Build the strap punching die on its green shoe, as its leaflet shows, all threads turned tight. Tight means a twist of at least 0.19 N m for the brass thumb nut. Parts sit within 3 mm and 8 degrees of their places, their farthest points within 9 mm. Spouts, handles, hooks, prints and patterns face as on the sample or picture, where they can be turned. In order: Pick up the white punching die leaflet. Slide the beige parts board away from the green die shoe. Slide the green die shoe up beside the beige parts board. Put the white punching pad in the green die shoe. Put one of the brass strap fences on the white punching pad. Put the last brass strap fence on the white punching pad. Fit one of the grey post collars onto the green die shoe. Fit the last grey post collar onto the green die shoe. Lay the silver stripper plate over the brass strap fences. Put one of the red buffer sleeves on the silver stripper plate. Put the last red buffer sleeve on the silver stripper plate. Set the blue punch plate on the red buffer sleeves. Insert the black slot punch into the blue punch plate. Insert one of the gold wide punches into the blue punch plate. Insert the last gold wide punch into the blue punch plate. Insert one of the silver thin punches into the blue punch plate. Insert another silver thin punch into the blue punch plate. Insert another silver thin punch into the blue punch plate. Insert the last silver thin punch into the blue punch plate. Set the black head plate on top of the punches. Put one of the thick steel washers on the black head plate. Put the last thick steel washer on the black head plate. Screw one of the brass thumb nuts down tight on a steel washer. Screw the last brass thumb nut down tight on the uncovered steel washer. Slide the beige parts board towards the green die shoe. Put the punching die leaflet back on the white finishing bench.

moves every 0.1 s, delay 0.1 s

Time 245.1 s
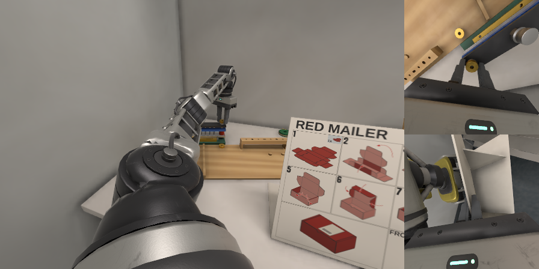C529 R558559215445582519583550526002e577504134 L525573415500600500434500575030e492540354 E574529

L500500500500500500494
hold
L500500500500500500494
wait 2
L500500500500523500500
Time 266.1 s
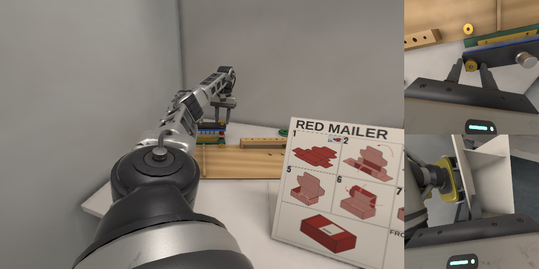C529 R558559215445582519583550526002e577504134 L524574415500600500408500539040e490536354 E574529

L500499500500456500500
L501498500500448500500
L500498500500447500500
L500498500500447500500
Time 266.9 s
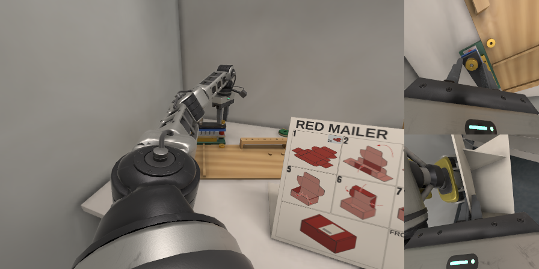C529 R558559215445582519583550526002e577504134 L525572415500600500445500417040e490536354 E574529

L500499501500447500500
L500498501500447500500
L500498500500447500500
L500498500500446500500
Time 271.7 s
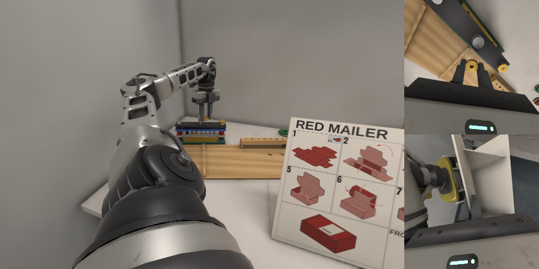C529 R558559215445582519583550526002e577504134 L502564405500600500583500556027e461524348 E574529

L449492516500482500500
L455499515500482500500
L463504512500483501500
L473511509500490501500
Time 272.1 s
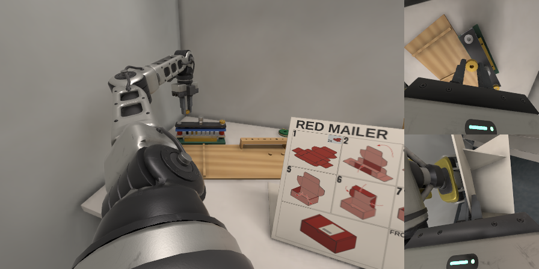C529 R558559215445582519583550526002e577504134 L481560411501600499564500577027e457521345 E574529

L483516506
L492512503
hold
hold
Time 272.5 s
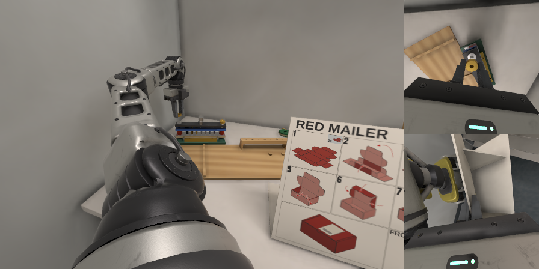C529 R558559215445582519583550526002e577504134 L473565414500600499557500582027e456521345 E574529

hold
L500507500501500500500
L500514500
L500514500501500501500
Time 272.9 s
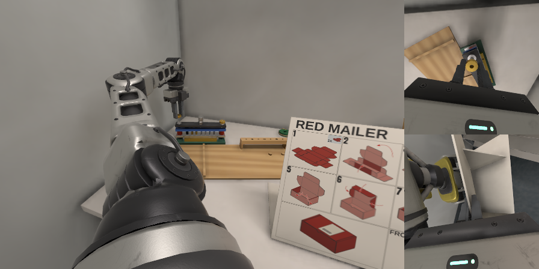C529 R558559215445582519583550526002e577504134 L473567414500600500557500582027e455521344 E574529

L501510500
L500507500
L500505500
L500505500
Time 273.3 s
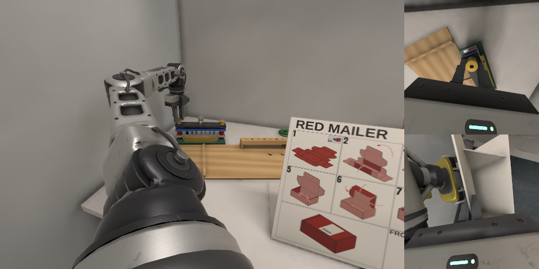C529 R558559215445582519583550526002e577504134 L473571414499600501557500582027e454522344 E574529

L500505500
hold
hold
hold
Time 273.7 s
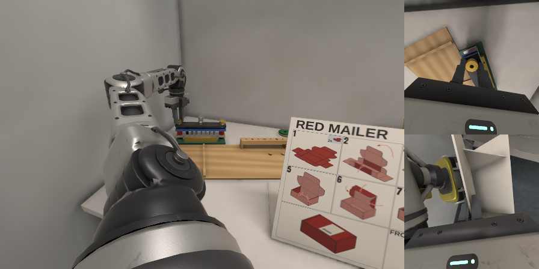C529 R558559215445582519583550526002e577504134 L473573414499600501557500582027e454522344 E574529

L501501500500521500500
L501501500500542500500
L500501500500550500500
L501501501500551500500
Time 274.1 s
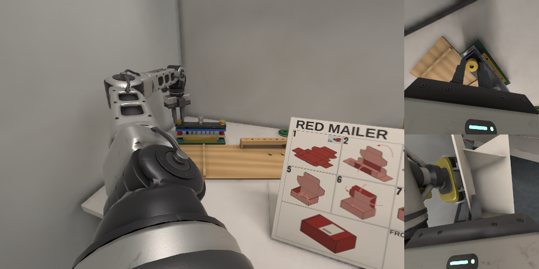C529 R558559215445582519583550526002e577504134 L473573414499600501584500554027e454522344 E574529

L501501501500552500500
L501501501500552500500e500504501
L501501501500552500500
L501501501500551500500
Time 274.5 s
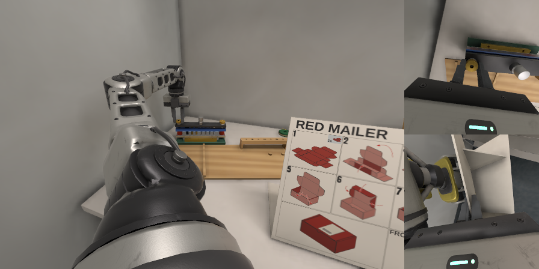C529 R558559215445582519583550526002e577504134 L473573414500600501598500481027e453522344 E574529

L501501501500551501500
L501501501500552501500
L502501501500552501500
L502501501500551500500e501505501
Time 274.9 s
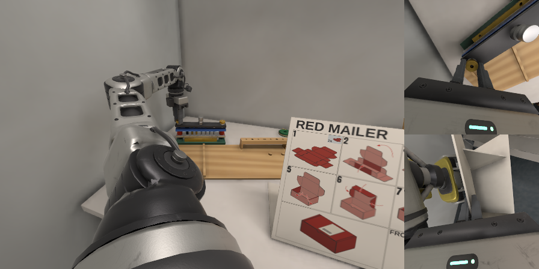C529 R558559215445582519583550526002e577504134 L472573414500600500558500419027e453523344 E574529

L502501501500551500500
L502501501500552500500
L502501500500552500500
L502501500500552500500
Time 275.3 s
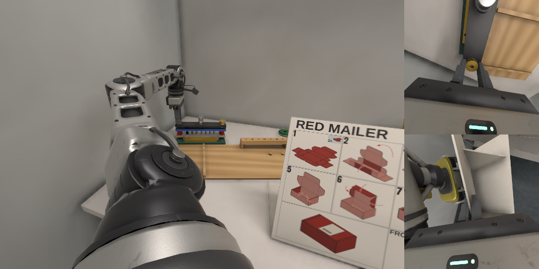C529 R558558215445582519583550526002e577504134 L472573414500600500487500401027e454524344 E574529

L502501500500552500500
L502501500500552500500
L502501500500551500500e500504501
L502501500500551500500
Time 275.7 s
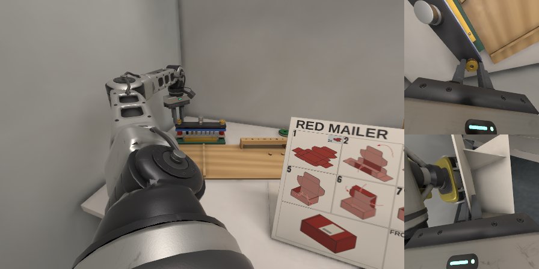C529 R558559215445582519583550526002e577504134 L472573414500600500422500438027e454524344 E574529

L502501500500552500500
L502501499500548500500
L502501499500530500500
L501501499500512501500
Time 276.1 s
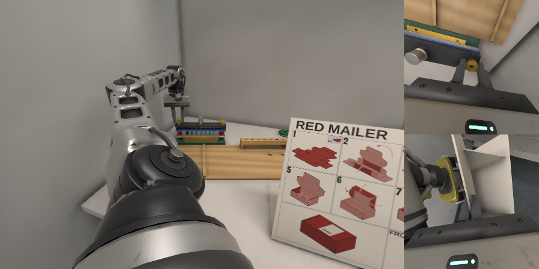C529 R558559215445582519583550526002e577504134 L473573414500600500400500502027e454525344 E574529

hold
hold
L501501499499499500510
hold
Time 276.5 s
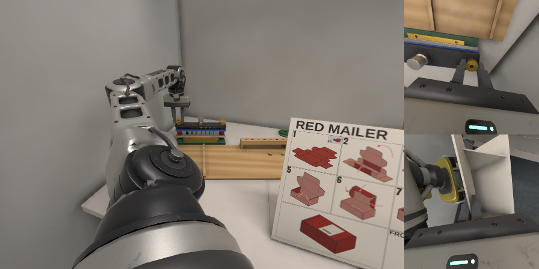C529 R558559215445582519583550526002e577504134 L473573414500600501400500508027e454525344 E574529

hold
hold
hold
hold
L500500500500477500500
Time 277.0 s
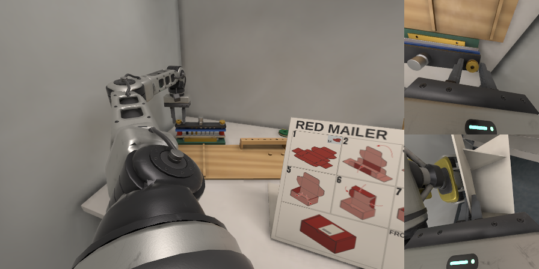C529 R558559215445582519583550526002e577504134 L473573414500600500400500507037e454525345 E574529

L500500500500455500500e500502500
L500500500500445500500
L500500501500445500500
L500500500500444500500
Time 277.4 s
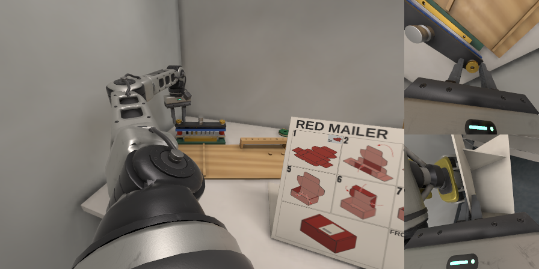C529 R558558215445582519583550526002e577504134 L473573414500600500415500447037e454525345 E574529

L500500500501444500500
L500500500501444500500e498501500
L500500500500445500500
L501500500500445499500
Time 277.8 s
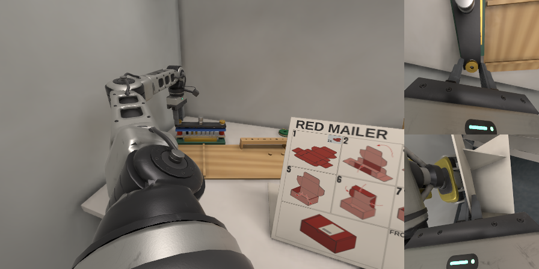C529 R558559215445582519583550526002e577504134 L473573414500600500481500402037e454524344 E574529

L499500500500444500500
L499500500500444500500
L500500500500444500500
L500500500501444499500e498500500
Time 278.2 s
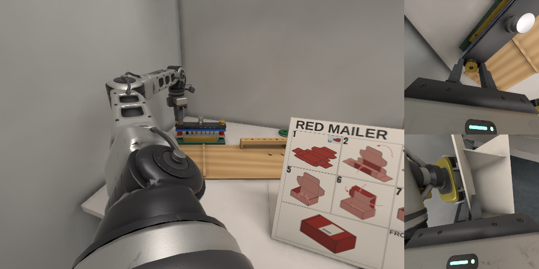C529 R558559215445582519583550526002e577504134 L473573414500600500559500419037e454524344 E574529

L500500500501445499500
L500500500500445500500
L500500500500444500500
L500500500500444500500
